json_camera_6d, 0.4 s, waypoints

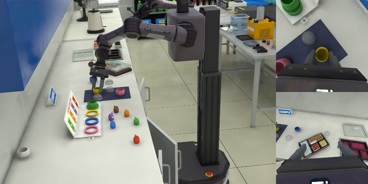R -105 -416 2439, -70 70 14, -28 -46 84, 110. L -242 -19 2070, -14 98 13, -79 -19 58, 48. Base. Camera 1664, -6 -92 -39
{"right": {"position": [-0.105, -0.416, 2.439], "rotation": [-0.654, -0.550, -0.520, -0.285, -0.458, 0.842], "gripper": 0.110}, "left": {"position": [-0.242, -0.019, 2.070], "rotation": [-0.591, 0.017, -0.806, -0.793, -0.190, 0.578], "gripper": 0.048}, "base": [0.000, 0.000, 0.000]}

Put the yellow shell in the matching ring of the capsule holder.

{"right": {"position": [-0.105, -0.416, 2.439], "rotation": [-0.654, -0.549, -0.521, -0.285, -0.458, 0.842], "gripper": 0.110}, "left": {"position": [-0.245, -0.055, 2.037], "rotation": [-0.645, 0.003, -0.764, -0.747, -0.212, 0.630], "gripper": 0.042}, "base": [0.000, 0.000, 0.000]}
